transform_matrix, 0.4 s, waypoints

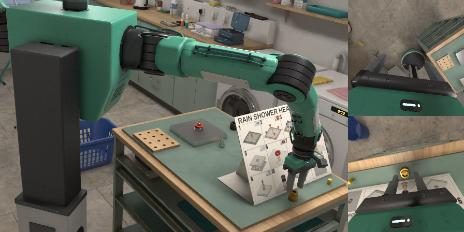R 215 -724 66, 0 0 -100, -76 65 0, 45. L 609 293 406, 0 0 -100, 0 -100 0, 110. Base. Camera -1070 -595 837, 89 22 -41, 27 -96 7
right matrix: -0.649 -0.761 0.000 0.215 -0.761 0.649 -0.002 -0.724 0.001 -0.001 -1.000 0.066; gripper: 0.045
left matrix: 1.000 0.001 -0.001 0.609 0.001 -1.000 0.000 0.293 -0.001 0.000 -1.000 0.406; gripper: 0.110
base: 0.000 0.000 0.000

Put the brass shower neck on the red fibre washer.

right matrix: -0.639 -0.769 -0.001 0.218 -0.769 0.639 0.003 -0.727 -0.001 0.002 -1.000 0.031
left matrix: 1.000 0.001 -0.001 0.610 0.001 -1.000 -0.001 0.292 -0.001 0.001 -1.000 0.406
